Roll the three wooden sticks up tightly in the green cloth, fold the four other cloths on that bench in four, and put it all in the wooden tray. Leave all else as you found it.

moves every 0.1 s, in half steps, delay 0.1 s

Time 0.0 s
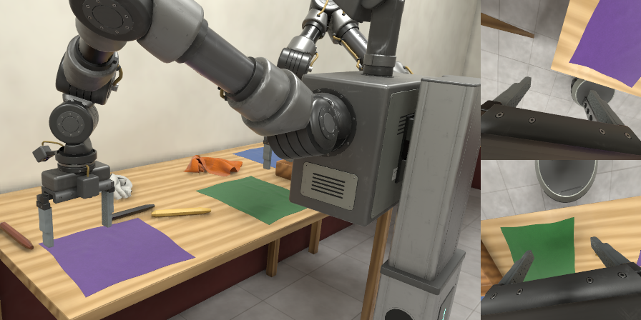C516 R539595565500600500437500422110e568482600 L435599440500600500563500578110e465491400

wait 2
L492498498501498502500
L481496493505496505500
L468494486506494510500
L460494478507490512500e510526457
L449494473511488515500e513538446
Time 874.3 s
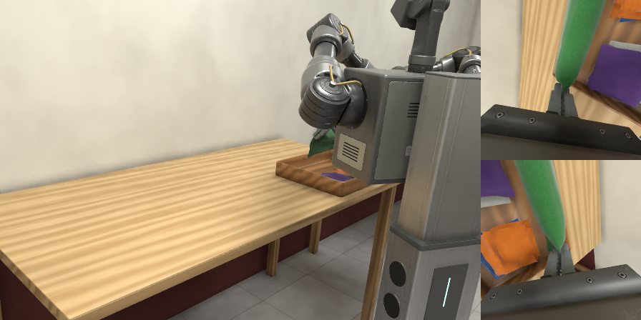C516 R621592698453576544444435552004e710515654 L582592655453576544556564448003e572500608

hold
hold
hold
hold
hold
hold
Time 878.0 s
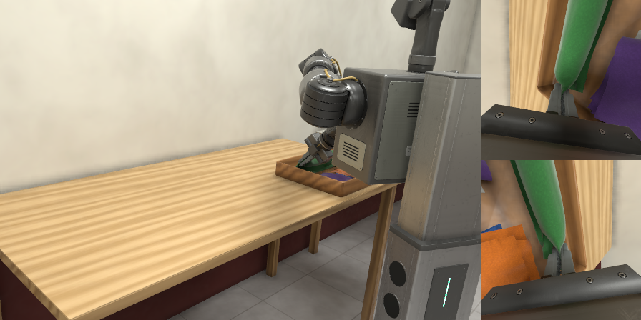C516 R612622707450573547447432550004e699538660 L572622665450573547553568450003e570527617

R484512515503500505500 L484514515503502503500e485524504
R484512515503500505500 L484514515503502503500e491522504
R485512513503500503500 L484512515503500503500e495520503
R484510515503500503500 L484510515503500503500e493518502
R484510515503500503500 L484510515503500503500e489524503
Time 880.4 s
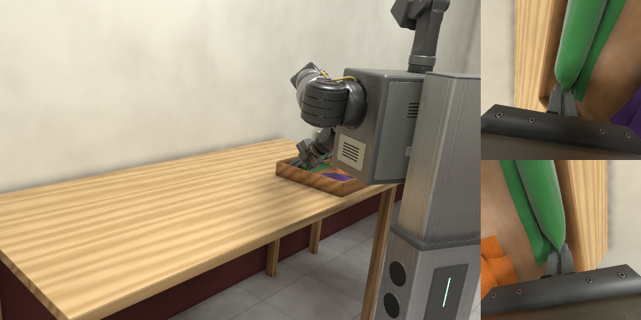C516 R604628714446567551451426546004e692546661 L565628672446567551549574454003e565538619

R505506497 L505506495501500502500
R505506495 L503504495501500502500
R506504493 L506504493
R506504493 L506504493
R506502493 L506504493
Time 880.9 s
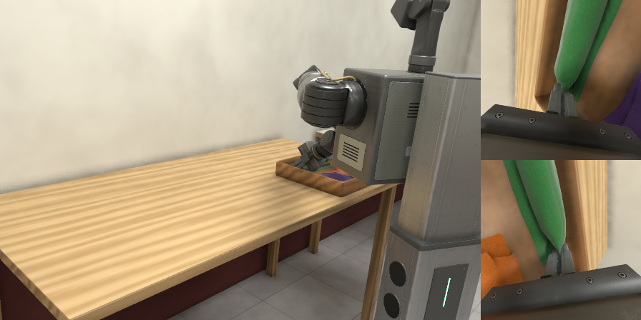C516 R606630713445566551452425545004e694547661 L566630671445565552548576455003e567540619

R506502493 L506504493
R506502493 L506502491
R506502493 L508502492
R508502494 L508502494
R506502493 L505502495499500498500
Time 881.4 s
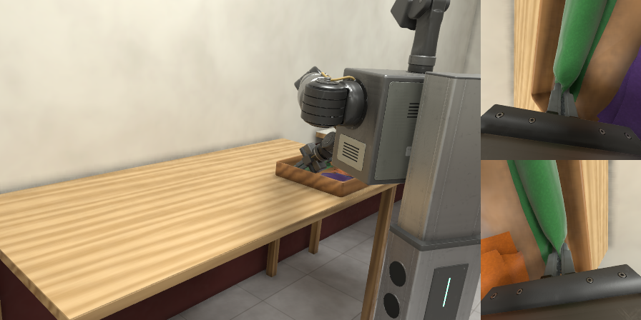C516 R607631711445566551452425545004e695548661 L568631669445565552547576455003e568541619

R505502495 L503500497
hold
R500500498
hold
hold
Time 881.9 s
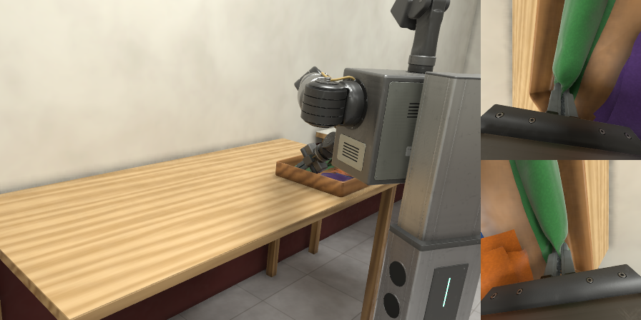C516 R608631710445566551452425545004e696548661 L568631668446566552548575454003e568541619

hold
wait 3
R498500500
hold
hold
R500498500
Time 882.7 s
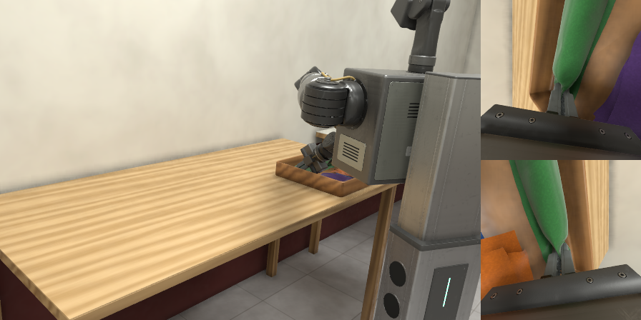C516 R608631710445566551452425545004e696548661 L568631668446566552548575454003e568541619

hold
hold
hold
R500500498 L502500499
R503502497 L503500497
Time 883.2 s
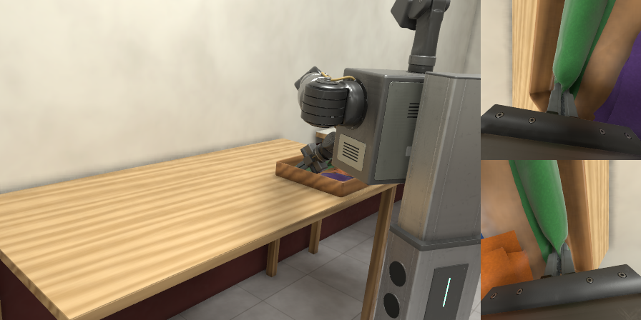C516 R608631710445566551452425545004e696548661 L568631668446566552548575454003e568541619

R505502495498500500500 L505502495
R505502495 L505502495
R503502497 L503502495
R503502497500500498500 L503500497
hold
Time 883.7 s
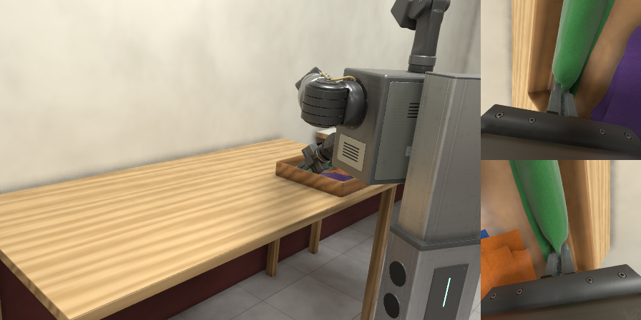C516 R609632709445567551452425546004e697548661 L569632667446566552548575454003e569542618

L500500498
hold
hold
L500500500
hold
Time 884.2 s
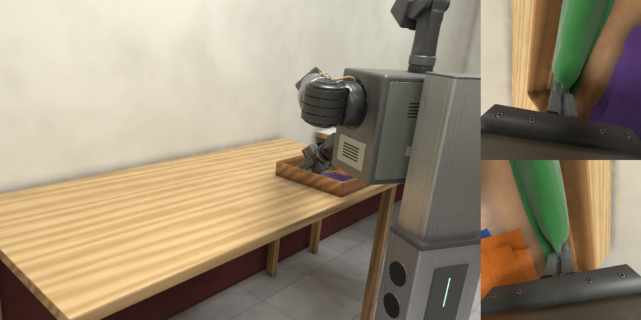C516 R609632709446567551451426546004e697548661 L570632667446566552548575454003e569542618

R500500500500500500510 L500500500498500500511
hold
hold
hold
R500498500500500500508 L500498500500500500508
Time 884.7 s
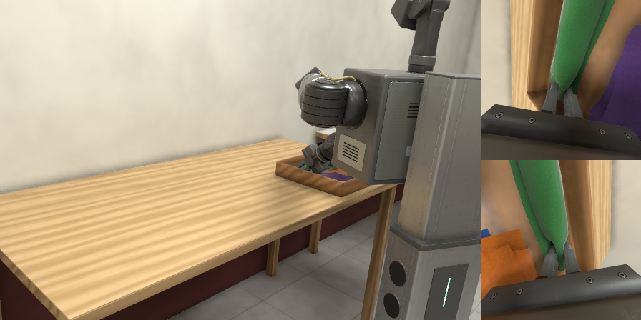C516 R609632709446567551451426546014e697548661 L570632667446567551548574454014e569542618

R498496500
R498496501 L498496501
R498496501 L498496501
R498494501 L498494501
R500494500 L500494498
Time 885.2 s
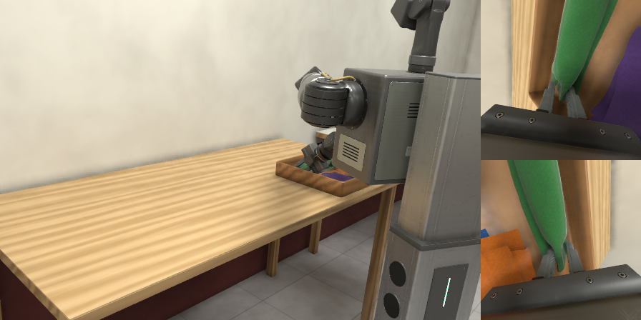C516 R609631710446567551451426546022e697547661 L569631667446567551549574454022e568541619

R503492497500500500503 L503494497
R506492493 L506492493
R508488492 L508488492
R511486490 L511486490
R513482491 L511484490
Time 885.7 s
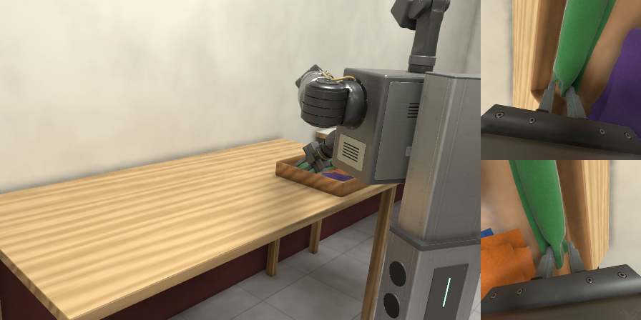C516 R610629708446567551451426546025e699545660 L571629666446567551549574454022e569539618

R512480486 L513480489
R514478487 L514476487e515476497
R514476485 L514476485e517472496
R515476487 L509480488e511476497
R512480486 L506488493
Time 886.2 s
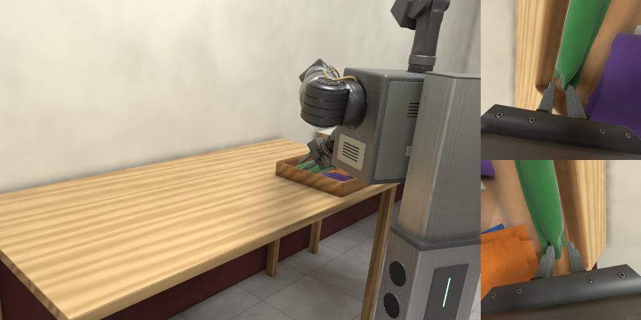C516 R614624705446567551451426546025e703542660 L574624663446567551548574454022e571535618

R508484492
L500500500500500498500
hold
hold
hold
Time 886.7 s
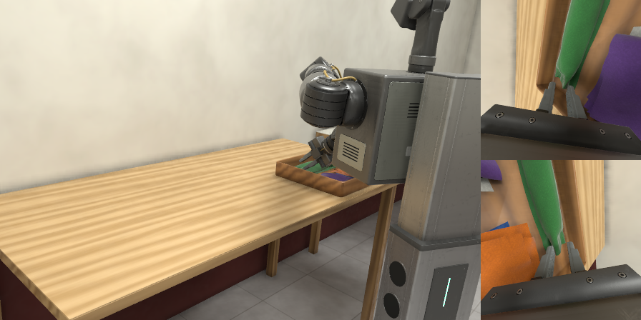C516 R615621704446567551451426546025e706540659 L574623663447567551549574454022e572533618

hold
R500496500498502500500 L498496500498500500504
R500490498495502497507 L498490500497500497509
R501478496489504493500 L500480500491502494500
R501468496485506492514 L500472500488502491507e472454497
R503462497482508489500 L498462501484502488500e464444495
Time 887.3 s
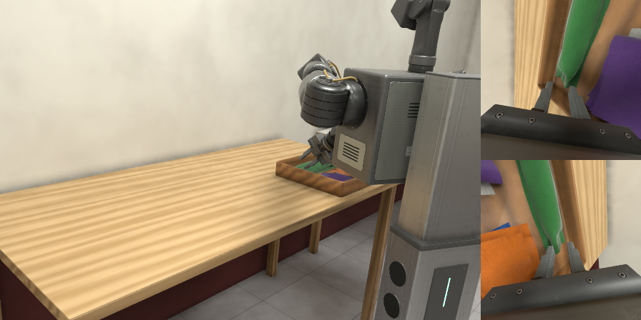C516 R615618703450572548450431552038e704535659 L574619663450572548551570450038e568528618

R507458496479508487509 L498458500481504485508e456444493
R508458494477510486500 L500458498479506485500
R510458492479512487508 L503458497481506485508
R512460493479512487500 L505460495481506485500e466452488
R515462491479514487507 L508460494481508485508e475446484
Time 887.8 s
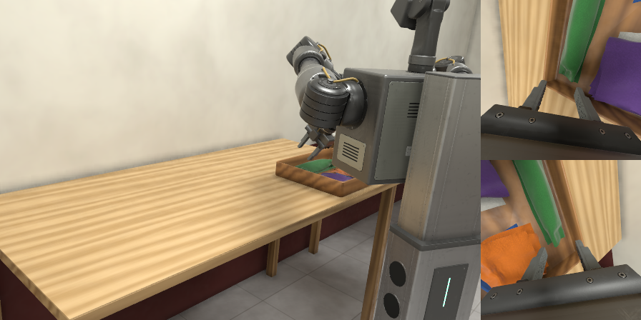C516 R618607702462585537449447568055e698522659 L575609662461585537557553437054e558515615

R515464489480514489500 L509462490481508487500e475452484
R515466489480514489508 L509462488482508487508
R516466492481514487500 L509464488483508486500
R516466492481516487508 L511464490481508485508
R517466490481516487500 L509464490481508485500
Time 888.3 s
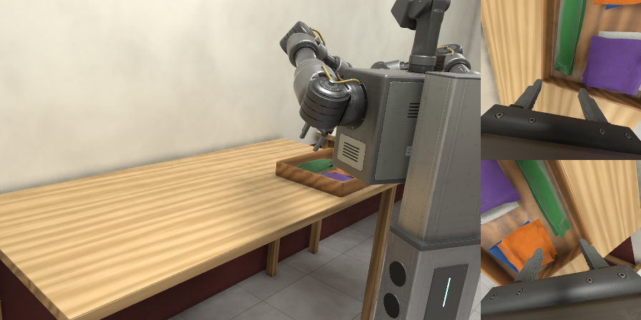C516 R621599700474593527453464580077e693515658 L577600660473593526557537427077e552507612

R517466490481516487506 L511464490483510486506
R516470492482514489500 L511466490482508487500
R515472491484512490504 L511470490484508488504
R512478493486510490500 L506474491488506491500
R510482494487508493500 L506478493490504491500
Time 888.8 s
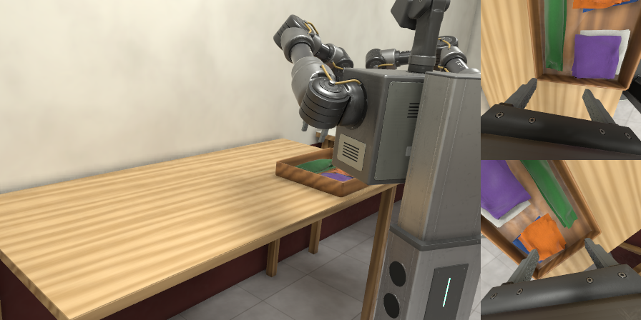C516 R625592697486598514461481590088e687508656 L579592657486598514554519418089e547503610

R505486497493506494500 L503486495493504494500
R502492499497504497500 L503492497495502497500
R502496499
R502500499498500500500
hold
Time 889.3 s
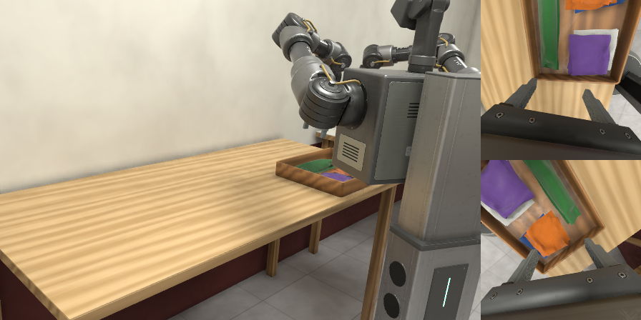C516 R627589697490599510464487592088e683506655 L580589657490599509553514417089e545501609

R498500500
hold
hold
hold
hold
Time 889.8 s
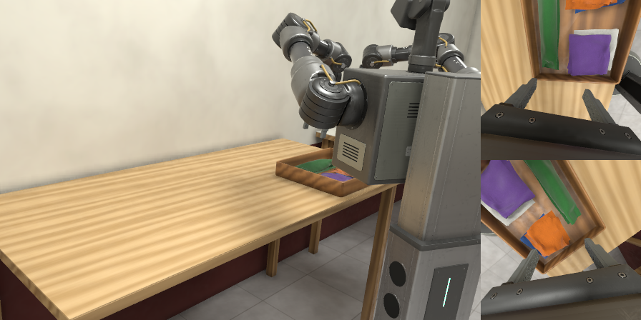C516 R626589697490599509464488592088e683506655 L580589657489599509553514417089e545501609

hold
hold
hold
hold
hold
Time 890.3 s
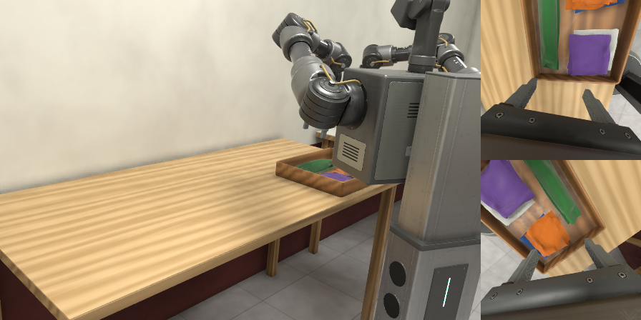C516 R626589697490599509464487592088e683506655 L580589657489599509553514417089e545501609

done
